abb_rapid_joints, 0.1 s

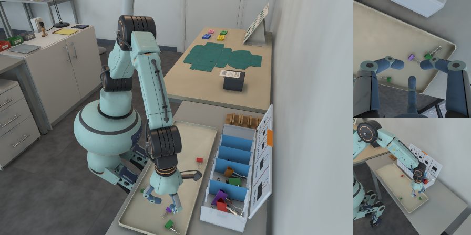R joints 54 33 89 12 52 43, 308 -442 55, 1 0 -100, -24 -97 0, 37, tips 0 -27 133, 23 13 132, -23 13 133. Torso joints 161. Base. Camera 443 -885 714, -19 79 -59, 97 23 0
MoveAbsJ [54.0,32.6,89.4,12.0,51.7,43.2], vmax, fine, tool0;
g_MoveTo 37.1;
Set_thumb [0.0,-26.8,132.6];
Set_index [23.0,13.3,132.3];
Set_middle [-22.6,13.3,132.5];
Set_torso [160.8];
Set_base [0.0,0.0,0.0];

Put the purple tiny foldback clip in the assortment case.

MoveAbsJ [53.5,35.7,90.4,12.7,47.8,43.4], vmax, fine, tool0;
g_MoveTo 27.5;
Set_thumb [0.0,-22.1,132.8];
Set_index [19.1,11.3,132.2];
Set_middle [-18.7,10.3,132.5];
Set_base [0.1,0.0,0.0];
